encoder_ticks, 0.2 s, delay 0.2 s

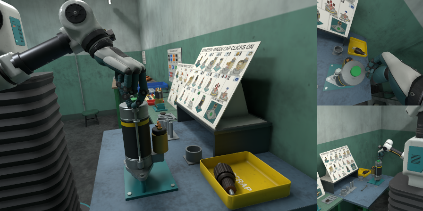R joints 16 47 101 29 -82 33, 486 -500 251, 0 1 -100, 89 -46 0, 0, tips 14 40 124, 24 54 125, 5 54 125, -10 41 57, -22 42 51. Torso joints 445. Base. Camera 460 -973 361, 18 95 -25, 98 -20 -7
2227,2582,3196,2376,1113,2427,0,14,40,124,24,54,125,5,54,125,-10,41,57,-22,42,51,445,0,0,2048

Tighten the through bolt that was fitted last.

2395,2349,3038,1921,874,2747,0,16,50,120,23,49,123,6,51,123,-10,43,56,-21,41,52,445,0,0,2048
